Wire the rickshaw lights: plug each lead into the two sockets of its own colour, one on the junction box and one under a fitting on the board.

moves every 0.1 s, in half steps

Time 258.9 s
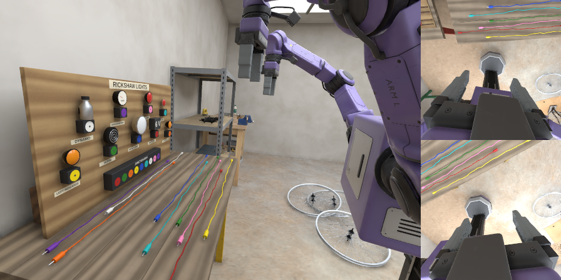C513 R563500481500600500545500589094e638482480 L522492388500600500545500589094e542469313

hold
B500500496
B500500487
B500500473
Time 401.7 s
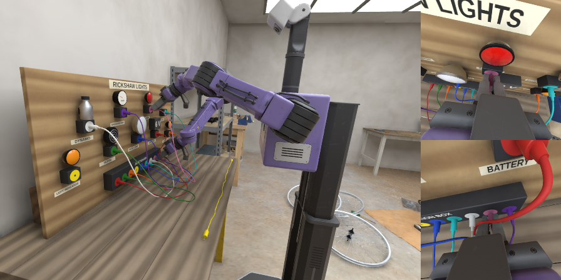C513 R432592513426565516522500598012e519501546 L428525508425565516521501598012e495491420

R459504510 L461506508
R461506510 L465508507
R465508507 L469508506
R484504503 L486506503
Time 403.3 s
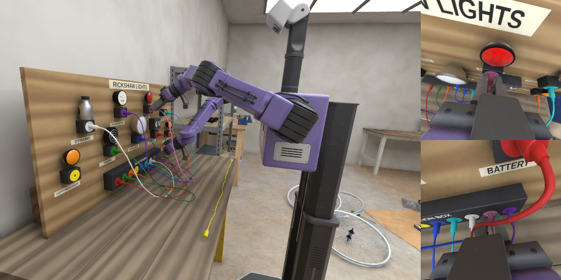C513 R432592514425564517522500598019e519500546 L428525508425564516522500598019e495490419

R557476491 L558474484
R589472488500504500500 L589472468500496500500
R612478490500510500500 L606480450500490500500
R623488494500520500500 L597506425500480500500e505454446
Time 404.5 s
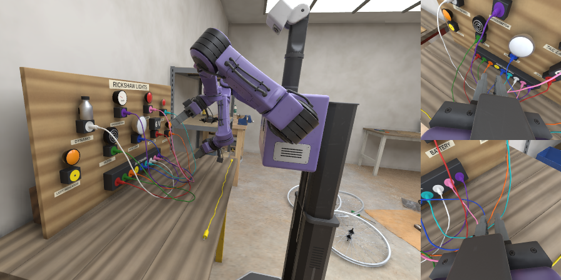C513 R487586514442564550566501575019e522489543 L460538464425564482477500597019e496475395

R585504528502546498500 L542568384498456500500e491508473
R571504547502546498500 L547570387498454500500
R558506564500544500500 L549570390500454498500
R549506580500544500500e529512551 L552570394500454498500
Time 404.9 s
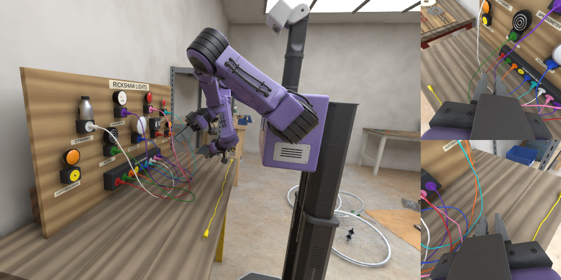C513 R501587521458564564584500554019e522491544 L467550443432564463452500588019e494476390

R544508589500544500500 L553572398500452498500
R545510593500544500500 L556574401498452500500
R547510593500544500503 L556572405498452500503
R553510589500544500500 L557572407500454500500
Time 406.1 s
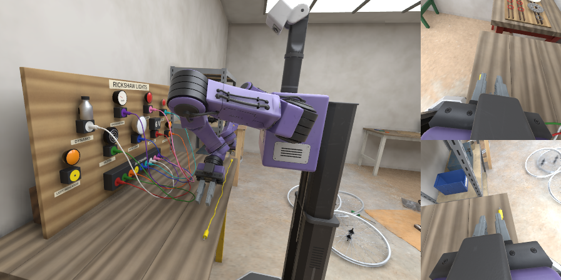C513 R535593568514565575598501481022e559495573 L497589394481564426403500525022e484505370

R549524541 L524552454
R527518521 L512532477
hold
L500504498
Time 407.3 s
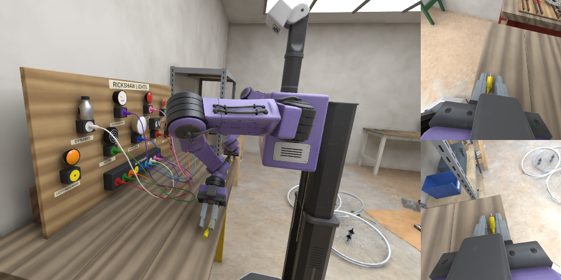C513 R541605574517564575598500478022e559503576 L500605388484564425402500521022e484517369

R500526498498500500500 L500526500
R500514498 L502516500
hold
L500502500
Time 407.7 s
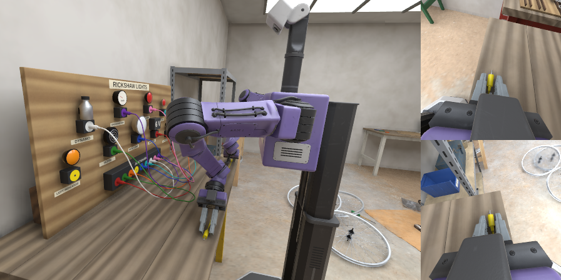C513 R541608574517564575598500478022e558505576 L500608388484564425402500521022e484519370

R500502500500500500478 L500502500500500498478
hold
hold
L500502500502500500500
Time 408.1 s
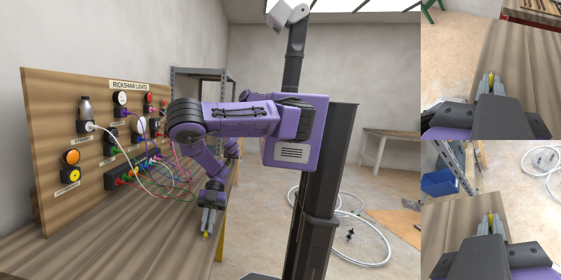C513 R542608574517564575597500478012e557506576 L500608388484564425402500521012e483519370

hold
hold
R492476502 L500484500
R481450498 L498466500500502498500
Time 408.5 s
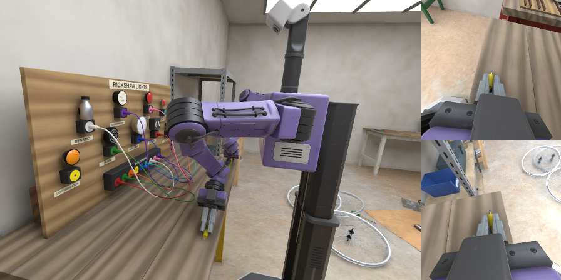C513 R541606574517564575598500478012e558505576 L500607388484564425402500521012e484519369

R465424478500494500500e511450492 L488442500500510500500
R448414455502488500500 L477430498500518500500
R431424432502478500500 L463432497500526500500
R418442414502472500500 L452440495498532500500
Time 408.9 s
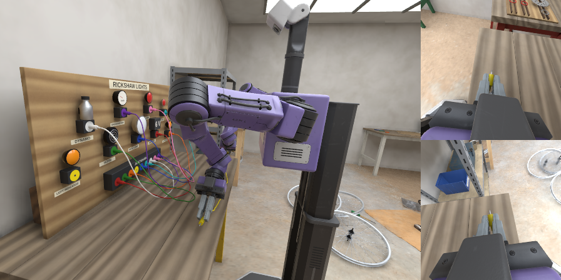C513 R531592566510564576599501487012e556496573 L496595388476565428405500532012e485508367

R413462401500466498500 L442452497498536500500
R415472392500464500500 L436458498498536500500
R426478384498462500500 L434464499500536500500e522452477
R435478378498460500500 L434468497500536500500e524458469
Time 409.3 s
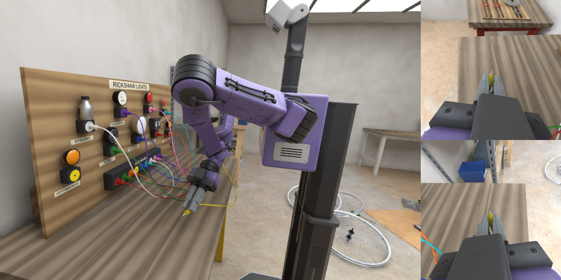C513 R517587546493564577600500509012e539493563 L484588387460564435415501553012e488496365

R442476375498460500500 L432472497500536502500
R446476372500460500500e423496420 L430474498500536502500
R448476372500460500500 L431474500500536500500
R449476369500460500500 L433474499500536500500
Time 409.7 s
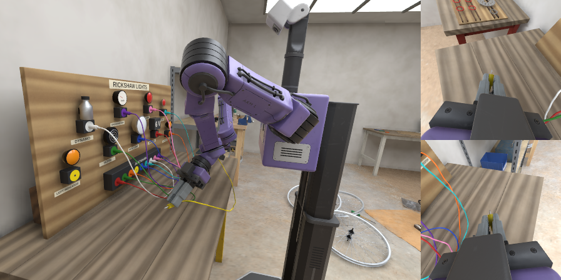C513 R507582524474564573594500533012e524491548 L472583387447564445429501570012e493490358

R447474370498460500500 L433474499500536500500
R445476370498460500500 L433474499500536502500
R442476373498460500500 L433474499500536502500
R438476374500460500500e472494420 L433474501500536500500
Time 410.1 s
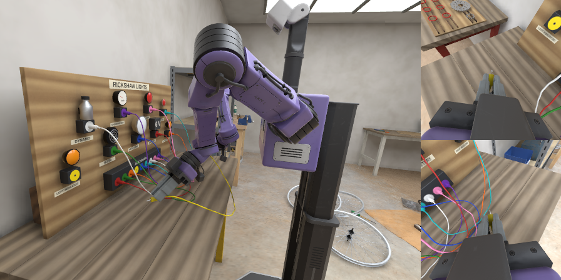C513 R497578501458564564584500555012e516489532 L459579387435564459446500584012e500486350

R436474374500460500500e479496425 L433474501500536500500
R434474374500462500500 L433474501500538500500
R430476375498460500500 L433476501500538502500e544512444
R425478378498460500500 L433476501500536502500e541516449
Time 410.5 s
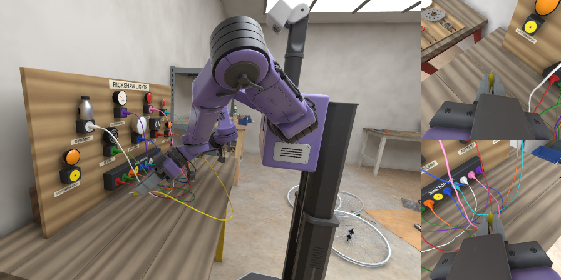C513 R485573479444564553568500573012e513488518 L447574387428564475467500594012e507486340

R414486387498460502500 L433478503500536502500e538518454
R400494400498460502500 L434478505500536500500e533516463
R386508421498460502500 L434480505500536500500e528518468
R374518444498460500500 L432480507500536500500e522516475
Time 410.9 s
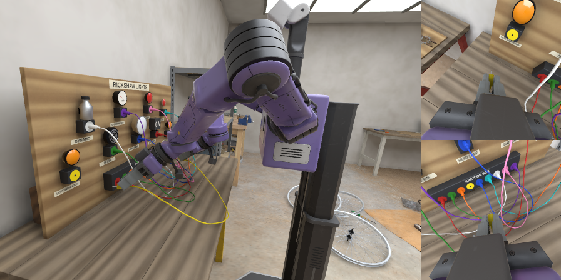C513 R468573461433564538549500587012e511491511 L435570388424564491489500599012e513489333

R370532471500460500500 L432482507500536500500e513514483
R369540496500462500500 L433484509500536500500e506510491
R370546512500464502500 L429486512500536500500
R374550523498470502500 L425488515500534502500
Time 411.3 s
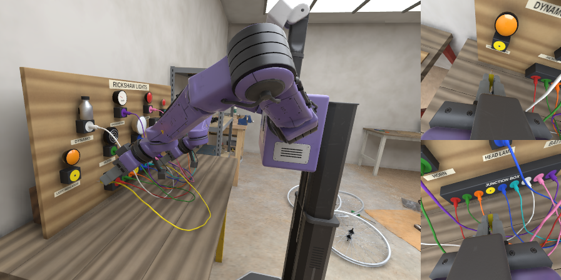C513 R442581460426564521526500596012e508503516 L421568389424564510514501599012e514490333

R384554533498480502500 L425490515500526502500
R398556541 L427496515500518500500
R429550545 L439500512
R458542543500498500500 L455500511
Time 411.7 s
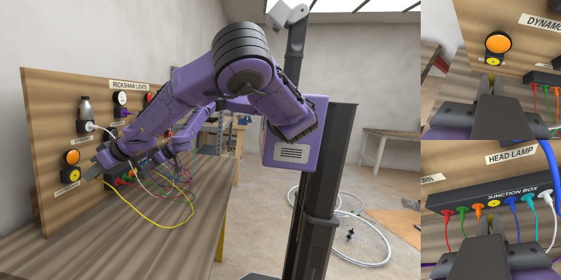C513 R429589466425564517522500597012e507510518 L410567391425564516522501598012e508488338

R482526530 L477500507
hold
hold
R500500502 L500500498
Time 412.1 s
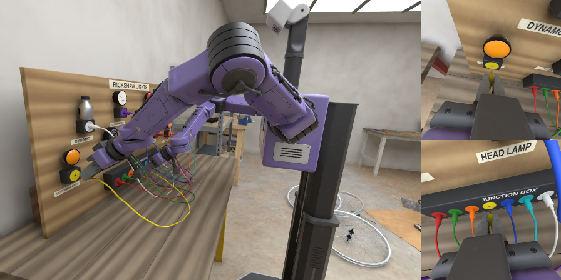C513 R427591468425564517522500598012e507513519 L408567392425564516522501598012e506488340

hold
R498500502 L498500500
R491500504 L493500504
R483498505 L485500505
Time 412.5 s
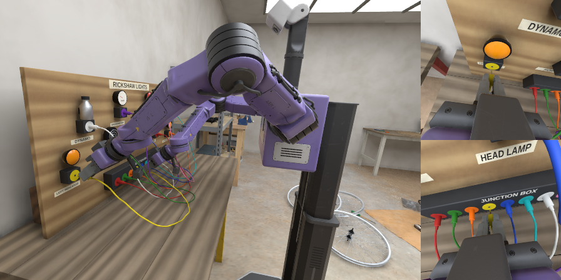C513 R426592469425564517522500598012e507513520 L407567392425564516521501598012e506488341

R477500507e501514504 L476500505
R471500506 L471500506
R467502509 L467500507
R463502509500500502500 L463500509
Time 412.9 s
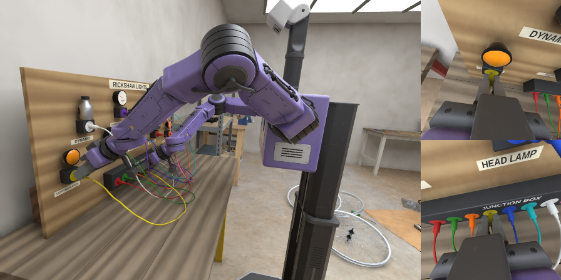C513 R422592470425564517522500598012e507515519 L403567393425565516521501598012e503488344

R463502509 L463502507
R461504510 L459504508e481514516
R465506509 L465506507501500504500e487518505
R469508508 L470508504
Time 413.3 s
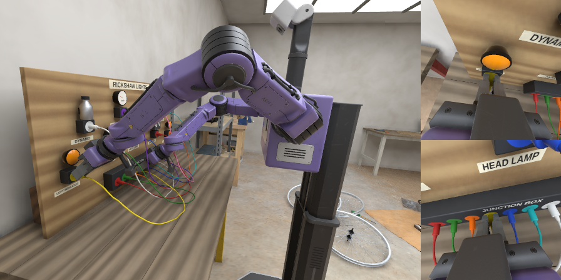C513 R421592470426565516522500598012e507517518 L402567393426565516521501598012e500488348

R484504503 L486504501
R502500500 L504502497
R506500501 L505500497
L506500499
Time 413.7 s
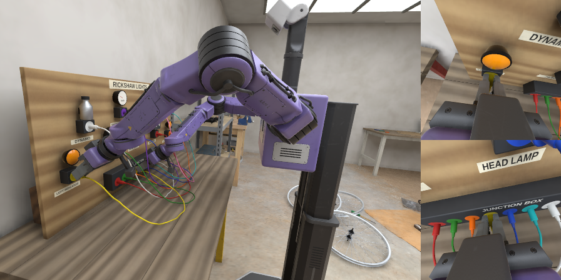C513 R421592470425564516522500598012e507515519 L402567393425564516521501598012e503488344

hold
hold
R502500502500502500510 L504500499500500500510
R502500502500502500507 L504500499500500500507
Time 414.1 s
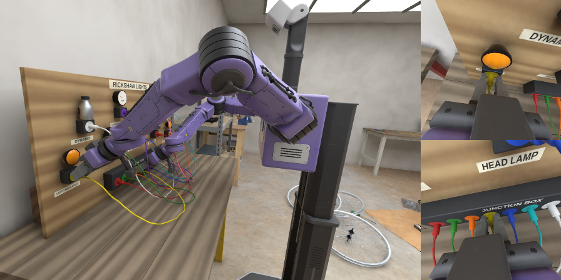C513 R421592470425564516522501598022e507515519 L402568393425564516521500598022e503489344

hold
R502498500
R504498499 L504498499
R520490496 L525488495
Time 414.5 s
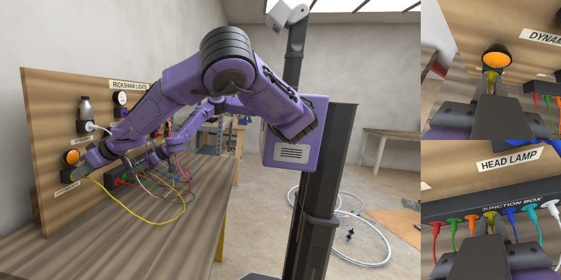C513 R422591470425564517522501598019e507515519 L403567393425564516521501598019e503489344

R541480492 L555474489
R569474486 L586466481e566486444
R583472487 L601462474e584492432
R580478515 L594444469e592484441
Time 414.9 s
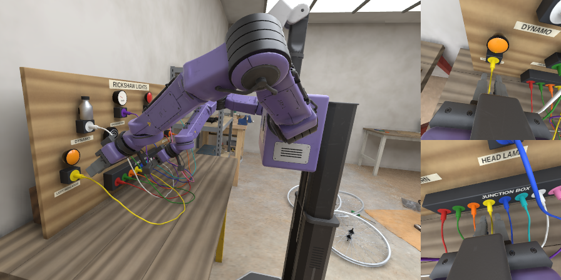C513 R434587468424563516522501598019e508509521 L417561389424563516521501598019e514486335

R564484544 L573428467500500498500e592468459
R542492555500500498500 L546432475e571464480
R520496547 L524450487e547488482
R507498533 L509464496498500500500e527574452
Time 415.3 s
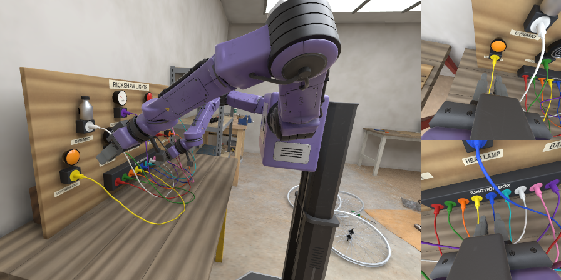C513 R441585476425564516522501598019e511504530 L425550385425564516521501598019e527482329

R501500526 L508472488500500500500e523650430
R502498522 L509474482e522652438
R505498524 L512472479e520612465
R505496527 L512468487e513572485
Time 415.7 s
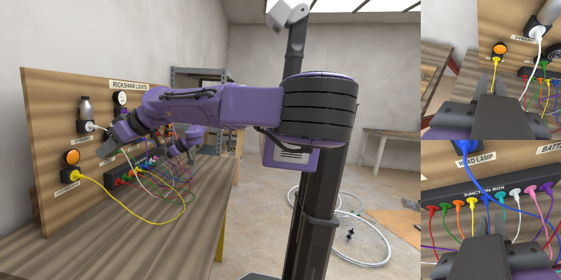C513 R441585480425564516522500598019e512503534 L427545382425564517522500598019e531505319

R497498537 L512458489500500498526e508562490
R479502549 L516434480
R464504552e513514532 L520420469
R455506540 L522420469
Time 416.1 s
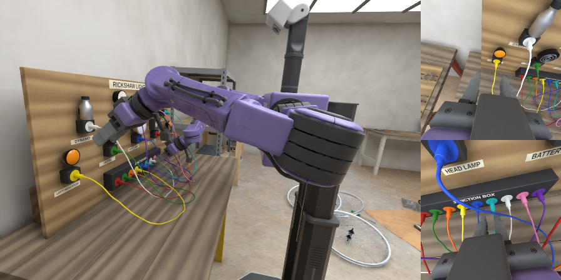C513 R437585488425564516522501598019e515503539 L430534379425564517522500598045e533517317

R462506524 L518438476
R476504511 L510464488
hold
hold
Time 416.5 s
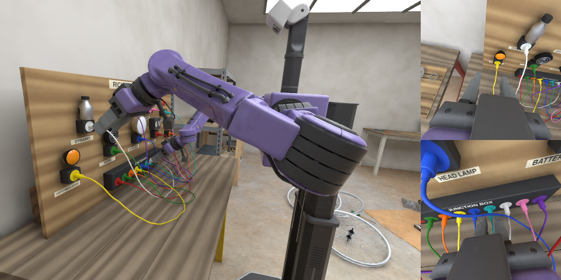C513 R433586491425564516522501598019e515505540 L432528376425564517522500598045e534520317

hold
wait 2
R486516503
R472528504
R468532504
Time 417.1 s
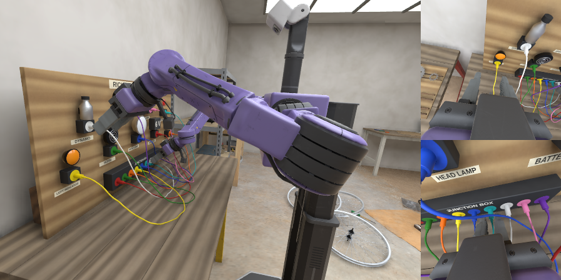C513 R431588491425564516522501598019e514507538 L432527376425564516522500598045e534520317

R473522505
R483514505
R489506504
hold
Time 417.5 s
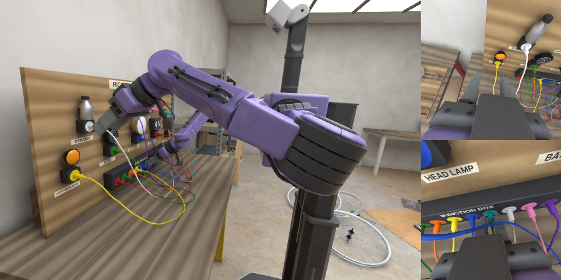C513 R427591492425564516522501598019e513510537 L432528376425564516522500598045e534520317

hold
hold
R500500500500500500481
hold
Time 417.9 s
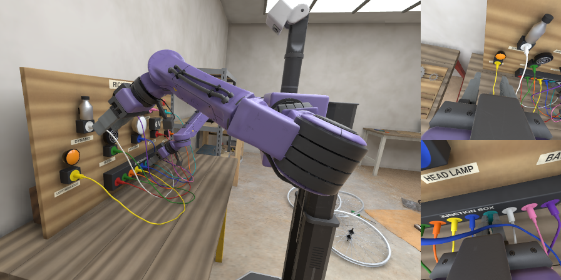C513 R427591492425564516522501598012e513510537 L432528376425564516522500598045e534520317

R500500500
hold
R498500500
R490500502
R481502506
R471502508
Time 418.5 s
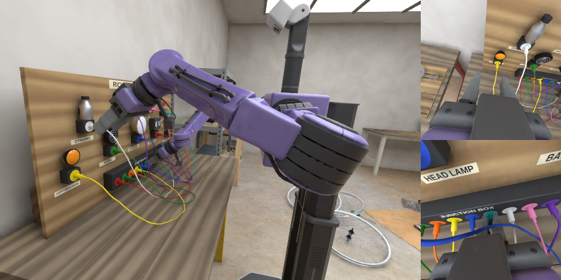C513 R427591492425565516522501598012e512510536 L433527376425564516522500598045e534520317

R463502509
R463504509
R467504509 L490504502
R467506509
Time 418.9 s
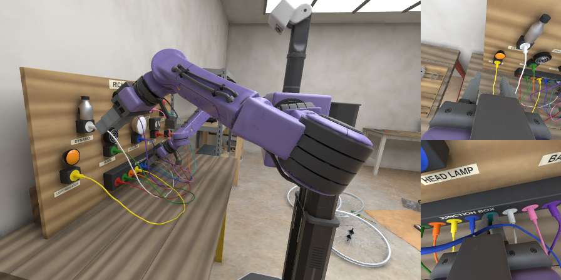C513 R426592492427566516522501598012e512511536 L433527376425564517522500598045e534520317

R471508506
R488504502
R504500499e504500509
R508500500
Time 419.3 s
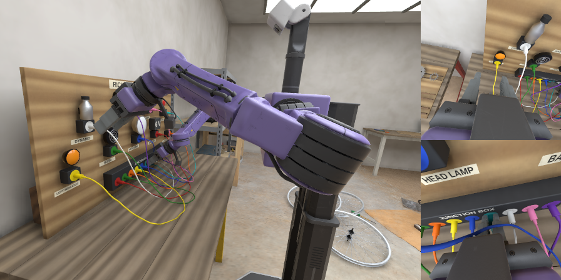C513 R426592492426565516522500598012e512510536 L432527376425564516521500598045e534519317

hold
hold
hold
hold
